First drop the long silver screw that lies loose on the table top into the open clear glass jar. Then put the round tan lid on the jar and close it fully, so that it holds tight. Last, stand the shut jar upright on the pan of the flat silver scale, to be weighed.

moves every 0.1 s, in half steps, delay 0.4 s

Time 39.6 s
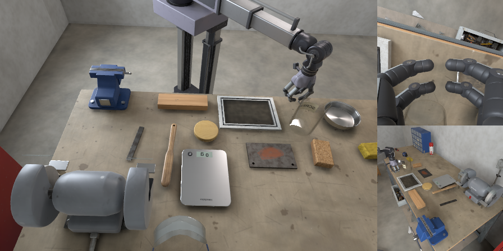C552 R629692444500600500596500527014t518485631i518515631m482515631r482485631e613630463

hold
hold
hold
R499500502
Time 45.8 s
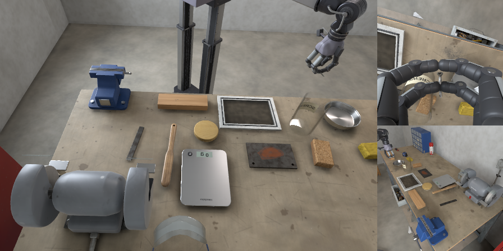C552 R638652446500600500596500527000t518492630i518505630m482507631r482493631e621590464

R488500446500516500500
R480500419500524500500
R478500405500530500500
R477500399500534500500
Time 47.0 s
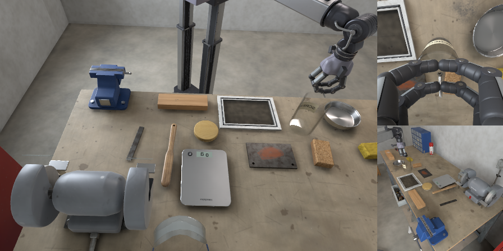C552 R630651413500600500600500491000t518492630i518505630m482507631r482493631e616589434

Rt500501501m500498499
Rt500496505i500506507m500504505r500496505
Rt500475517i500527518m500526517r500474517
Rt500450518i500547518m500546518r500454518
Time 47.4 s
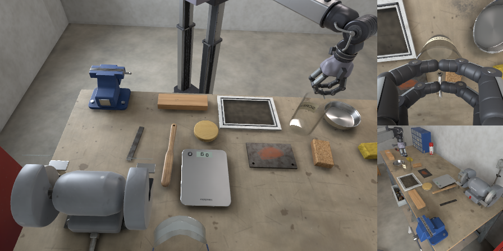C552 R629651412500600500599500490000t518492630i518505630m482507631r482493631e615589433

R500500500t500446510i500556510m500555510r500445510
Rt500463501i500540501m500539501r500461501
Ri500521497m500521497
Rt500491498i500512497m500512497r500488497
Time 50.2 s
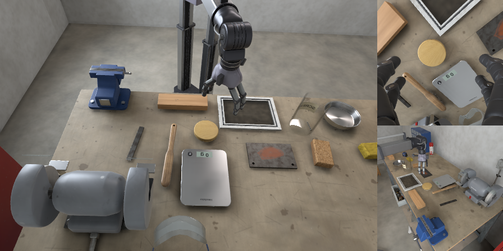C552 R533651398500600500575500434117t518433647i518566647m482566647r482434647e531589423

hold
R500500500
R500500500
R511500502
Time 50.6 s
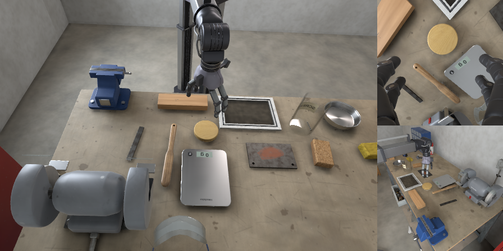C552 R521651396500600500569500428117t518433647i518566647m482566647r482434647e518589421

R523500506
R524500507
R520500506
R512500503
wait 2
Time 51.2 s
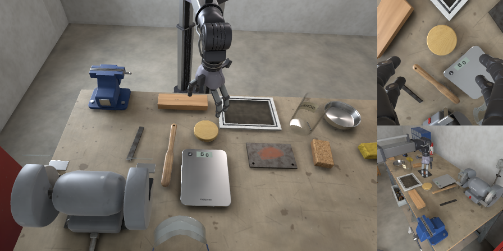C552 R523651397500600500569500428117t518433647i518566647m482566647r482434647e520589422

hold
R500502500
R500510500e498510499
R500524500e498524499
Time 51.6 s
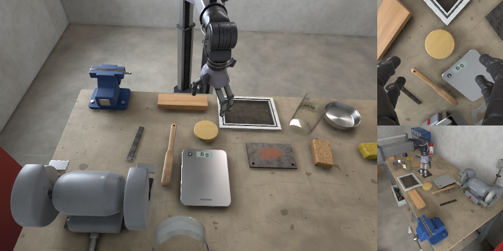C552 R526651397500600500569500428117t518433647i518566647m482566647r482434647e523589422

R500538500e498536499
R500548500e499544497
R500558500e499546497
R500558500e499544497
R500558500e499546497
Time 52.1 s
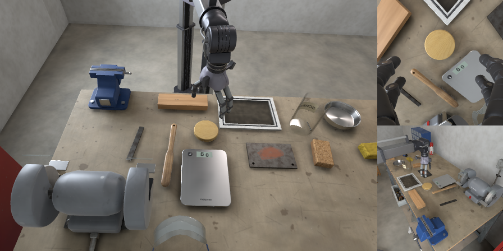C552 R526654397500600500569500428117t518433647i518566647m482566647r482434647e523591422

R500560500e499544497
R500558500e499546497
R500558500e499546497
R500560500e499546497
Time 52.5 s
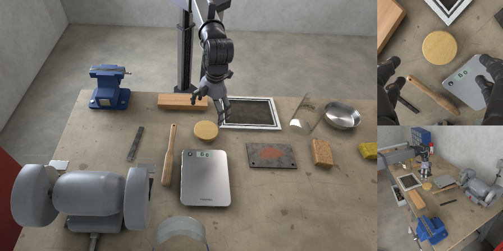C552 R526664397500600500569500428117t518433647i518566647m482566647r482434647e523601422

R500558500e499544497
R500556500e499544497
R500554500e499544497
R500544500e499544497
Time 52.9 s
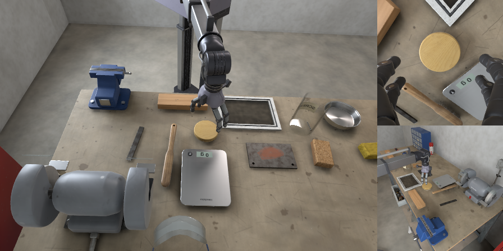C552 R526674397500600500569500428117t518433647i518566647m482566647r482434647e523611422

R500528500e499528497
hold
hold
hold
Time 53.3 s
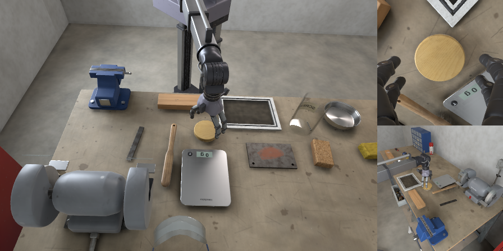C552 R526684397500600500569500428117t518433647i518566647m482566647r482434647e523621422

R501508498e499508497
R501522498e499522497
R500534500e500534500
R500536500e500534500
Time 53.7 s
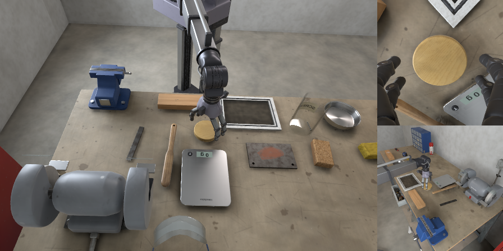C552 R526686398500600500569500428117t518433647i518566647m482566647r482434647e523625422

R500524500e498524499
hold
hold
hold
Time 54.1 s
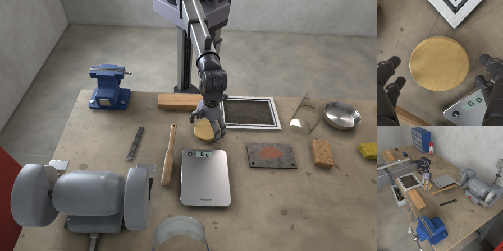C552 R526691397500600500569500428117t518433647i518566647m482566647r482434647e523629422

hold
Rt500504500i500497500m500497500r500503500
Rt500507500i500495500m500495500r500505500
Ri500495500m500495500r500505500
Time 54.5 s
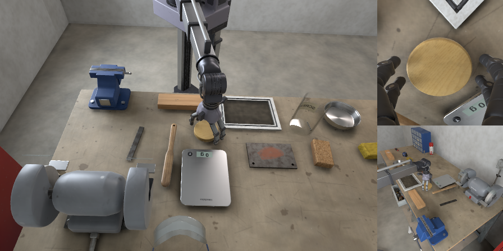C552 R526693397500600500569500428111t518437647i518564647m482563647r482436647e523632422

Rt500503500i500495500m500495500r500505500
Rt500501500i500495500m500495500r500505500
Rt500501500i500495500m500495500r500505500
Rt500502500i500495500m500495500r500505500
Rt500503500i500495500m500495500r500505500
Rt500504500i500495500m500495500r500505500
Rt500504500i500495500m500495500r500505500
Rt500504500i500495500m500499500r500501500
Rt500504500i500501500r500500501
Rt500500501i500498500m500497500r500502500
Rt500513501i500479500m500478500r500522500
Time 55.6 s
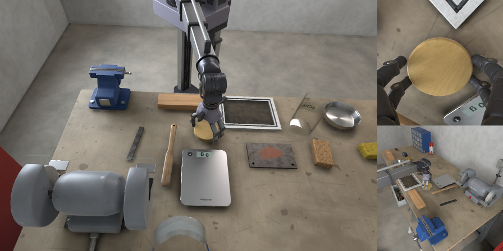C552 R526693397500600500569500428094t518443647i518554647m482553646r482446647e523632422

Rt500526498i500459494m500459494r500541494
Rt500536494i500448487m500448487r500553488
Rm500450488
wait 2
Rm500449487
hold
R500498500
R500492500
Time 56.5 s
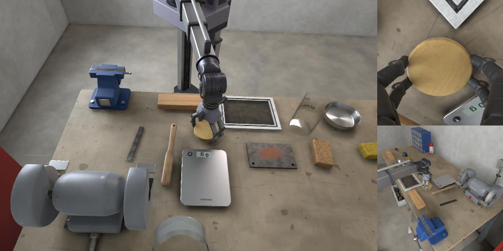C552 R526693397500600500569500428086t519448647i518550647m482550647r482448647e523632422

R500482500e500482500
R500470500e498470499
R500458500e498460499
R500448500e498454499
R500440500e500454500
R500440500e500456500
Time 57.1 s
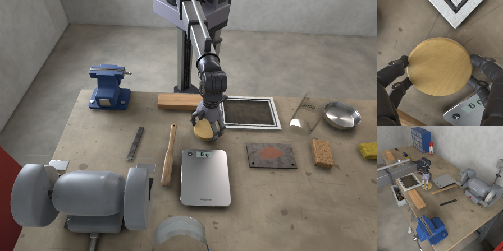C552 R526691397500600500569500428086t519448647i518550647m482550647r482448647e523630422

R500442500e500456500
R500440500e498456499
R500442500e498456499
R500440500e500454500
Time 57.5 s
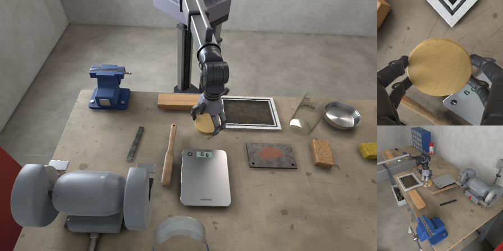C552 R526681397500600500569500428086t519448647i518550647m482550647r482448647e523621422

R500442500e500454500
R500442500e500456500
R500442500e500454500
R500442500e500454500
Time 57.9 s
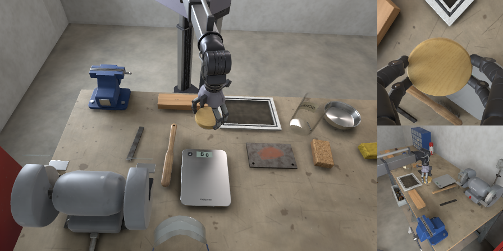C552 R526671397500600500569500428086t519448647i518550647m482550647r482448647e523611422

R500442500e500456500
R500444500e500456500
R500452500e500456500
R500464500e500464500
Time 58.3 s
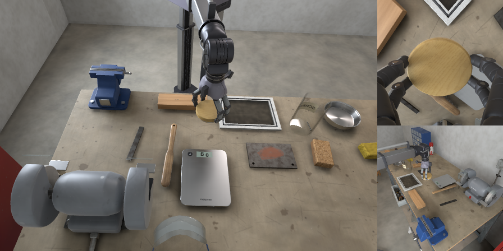C552 R526661397500600500569500428086t519448647i518550647m482550647r482448647e523601422

R500482500e500482500
hold
hold
hold
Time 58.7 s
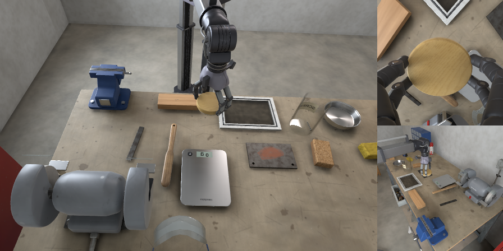C552 R526651397500600500569500428086t519448647i518550647m482550647r482448647e523591422

hold
R527500504500498500500
R556500507500496500500
R583500510500492500500
R599500512500492500500
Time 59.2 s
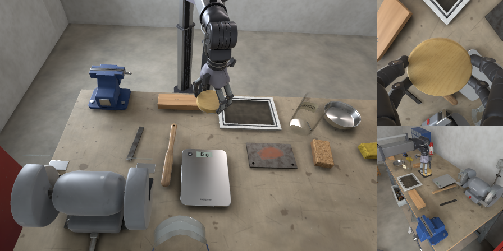C552 R526650397500600500569500428086t519448647i518550647m482550647r482448647e523589422

R606500512501492498500
R606500512501490498500
R605500513500490500500
R605500513500492500500
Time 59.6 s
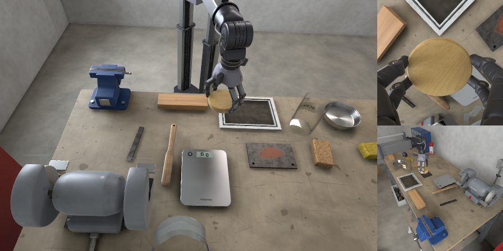C552 R539650399500600500572500431086t519448647i518550647m482550647r482448647e532589423

R607500513500492500500
R606500512501492498500
R607500513501490498500
R606500512498490499500
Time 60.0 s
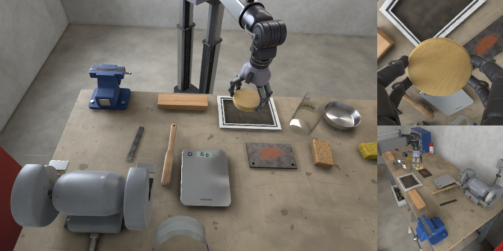C552 R562650401500600500577500436086t519448647i518550647m482550647r482448647e552588425

R606500512498492499500
R607500513500492500500
R606500512501490498500
R606500512501490498500
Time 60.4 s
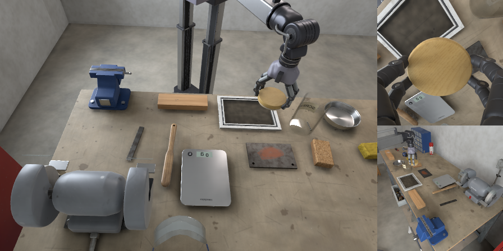C552 R584650404500600500581500441086t519448647i518550647m482550647r482448647e572588426

R606500512500492500500
R600500513500492500500
R583500510501492498500
R558500508
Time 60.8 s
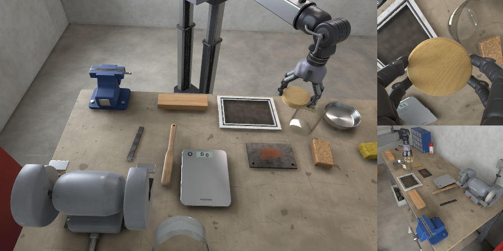C552 R607650406500600500585500447086t519448647i518550647m482550647r482448647e593588428

R529500503498498499500
hold
hold
Ri501449487m501450487r501552488
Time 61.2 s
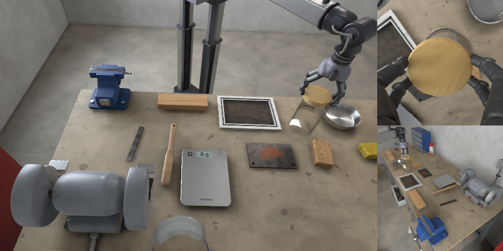C552 R627650408500600501587500451086t519448647i518550647m482550647r482448647e611588429

R500500500
hold
R498500499
hold
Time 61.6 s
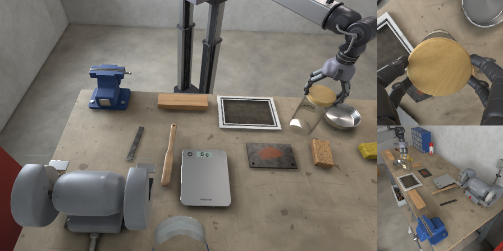C552 R629650408500600500588500452086t519448647i518550647m482550647r482448647e615588429

hold
Rt499534495i501449487m501450487r501552488
Ri501449487m501450487r501552488
Ri501449487m501450487r501552488
R500510500i501449487m501450487r501552488e501510498
R500524500i501449487m501450487r501552488e501524498
R500532500i501449487m501450487r501552488e501532498
R500526500i501449487m501450487r501552488e501526498
R500514500i501449487m501450487r501552488e501514498
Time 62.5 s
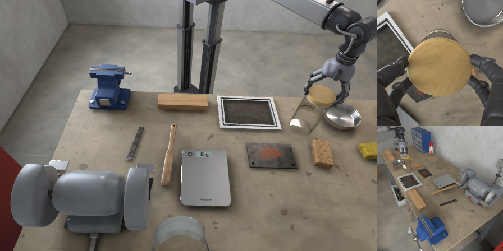C552 R629650408500600500588500452086t518448647i518550647m482550646r482448647e615588429

hold
R501506498502500501500
hold
hold
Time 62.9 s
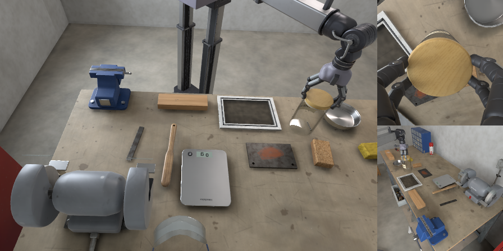C552 R629655408500600499588499452086t518449646i518551646m482551646r482449646e615594429

R501504498
R501500498
R501494498
R501494498
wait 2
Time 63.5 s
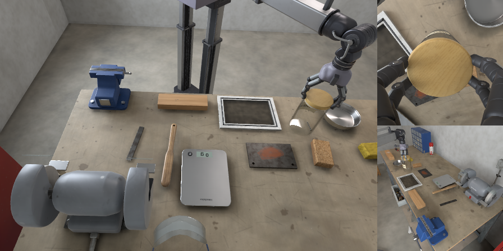C552 R629655408500600500588500452086t518449646i518551646m482551646r482449646e615594428

hold
R500498500
hold
hold
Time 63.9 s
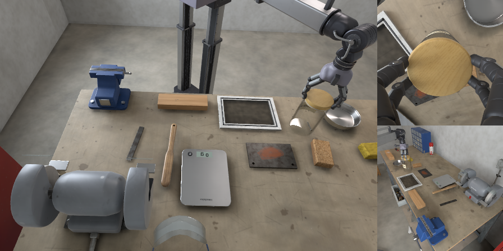C552 R629655408500600500588500452086t518449646i518550646m482550646r482449646e615593429

hold
hold
hold
R499502502
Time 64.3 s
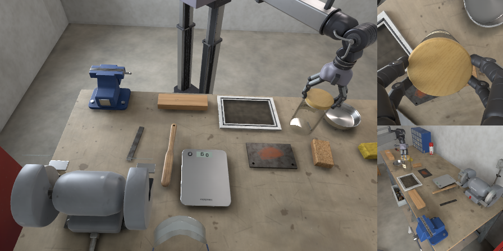C552 R629654408500600500588500452086t518449646i518550646m482550646r482449646e615593429

R500504500
R500504500
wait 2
Rt500530497i500454490m500454490r500546491
Rt500514500i500478499m500478499r500522499
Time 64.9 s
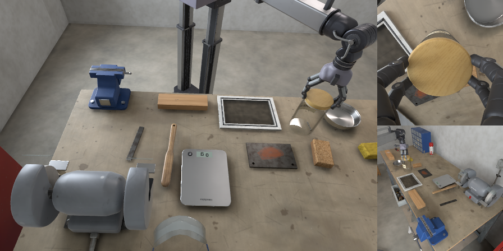C552 R629655408500600500588500452086t518449646i518550646m482550646r482449646e615593429

Rt500499500i500500501m500500501r500500501
Ri500501500m500501500r500499500
Rt500499500i500501500m500502500r500499500
Rt500499500i500501500m500502500r500499500
Rt500497500i500503500m500503500r500497500
Rt500492500i500509500m500507500r500492500
Rt500494500i500507500m500506500r500494500
Rt500498500i500504500r500498500
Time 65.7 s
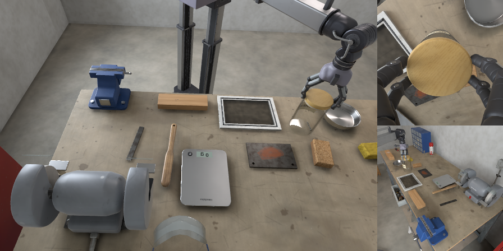C552 R629655408500600500588500452091t519445646i518553647m482553646r482446646e615593429

Rm500501500
hold
hold
hold
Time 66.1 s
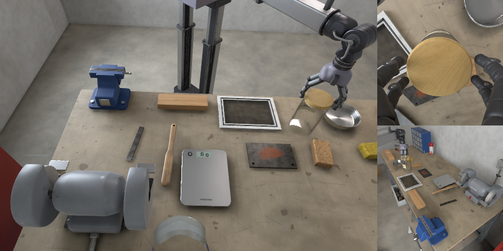C552 R629655408500600500588500452104t519440646i518560647m482560647r482440647e615593429

hold
R500508500e500508500
R500522500e500522500
R500538500e500536500
R500546500e500544500
R500542500e500542500
R500528500e500528500
hold
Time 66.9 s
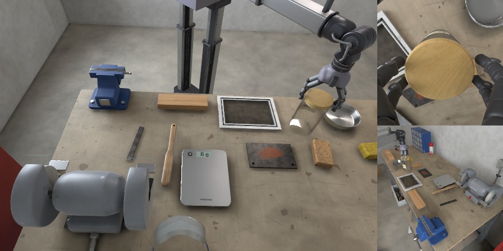C552 R629658408500600500588500452104t519440646i518560647m482560647r482440647e615595429

hold
hold
hold
Rt500502500i500499500m500498500r500502500
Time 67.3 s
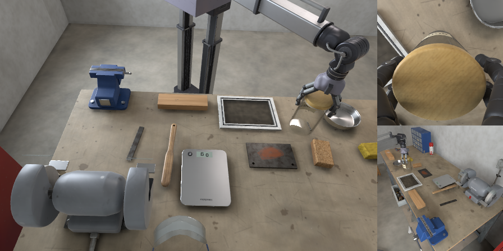C552 R629665408500600500588500452104t519440646i518560647m482560647r482440647e615604429

Rt500505500i500496500m500495500r500505500
Rr500505500
Rt500504500i500495500m500495500r500505500
Ri500495500m500495500r500505500
Rt500502500i500495500m500495500r500505500
Rt500502500i500495500m500495500r500501500
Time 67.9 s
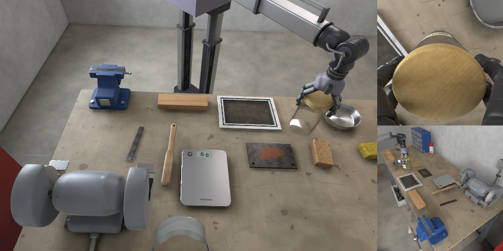C552 R629665408500600500588500452099t519443646i518558647m482557647r482443647e615604429

Rt500498500i500495500m500499500
Rt500502500m500495500r500506500
Rt500517500i500476499m500475499r500527499
Rt500531498i500458493m500457493r500545493
Rt500536496i500449488m500449488r500552488
